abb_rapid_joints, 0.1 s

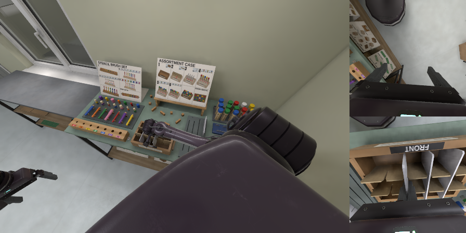R joints 6 17 -27 85 -7 -80 89, 479 -208 882, 16 -24 -96, 83 56 0, 2. L joints 95 55 -113 86 -71 4 122, 510 344 1067, 0 0 -100, 0 100 0, 110. Torso joints 932. Base. Head -41 54. Camera 111 -46 1633, 44 -38 -81, -65 -76 0
T_ROB_R: MoveAbsJ [6.0,17.3,-26.7,85.4,-7.2,-80.4,89.4], vmax, fine, tool0;
T_ROB_R: g_MoveTo 2.5;
T_ROB_L: MoveAbsJ [95.3,54.5,-113.1,86.4,-71.3,4.2,121.9], vmax, fine, tool0;
T_ROB_L: g_MoveTo 110.0;
Set_torso [931.7];
Set_base [0.0,0.0,0.0];
Set_head [-40.7,54.3];

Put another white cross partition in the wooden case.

T_ROB_R: MoveAbsJ [6.6,17.2,-28.2,82.0,-6.1,-77.4,89.7], vmax, fine, tool0;
T_ROB_R: g_MoveTo 0.5;
Set_base [-0.1,0.0,0.0];
